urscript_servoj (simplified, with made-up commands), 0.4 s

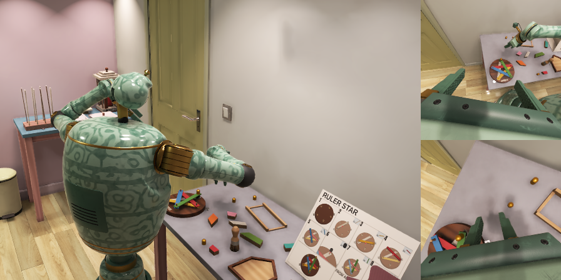R joints 69 32 -76 90 73 -83 -108, 584 -139 116, 42 10 -90, 20 -98 -1, 36. L joints 79 66 -35 134 127 -102 -130, 403 208 435, 48 -46 -75, -73 -68 -6, 110. Torso joints 347. Base. Camera -950 -943 970, 82 46 -34, 50 -87 2
right: servoj([1.2041, 0.5555, -1.3322, 1.5723, 1.2681, -1.4509, -1.8891])
right: rq_move(172)
left: servoj([1.3873, 1.1535, -0.6181, 2.3421, 2.2237, -1.7753, -2.2607])
left: rq_move(0)
set_torso([0.347])
set_base([0.000, 0.000, 0.0000])

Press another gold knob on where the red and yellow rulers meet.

right: servoj([1.1628, 0.5710, -1.3134, 1.3858, 1.2246, -1.3232, -1.9912])
set_base([0.000, 0.000, 0.0002])
